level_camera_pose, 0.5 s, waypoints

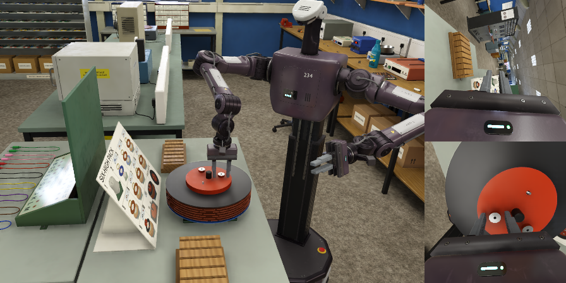R 48 710 1180, 0 100 0, -100 0 -6, 42. L 327 538 942, -85 7 -52, -19 -96 19, 16. Base. Camera 1680, 1 44 90, 100 -2 0
R512678545500600500400500494042 L582635486415507448481404519016 B500500500

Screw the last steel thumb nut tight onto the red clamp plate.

R512675545500600500400500494042
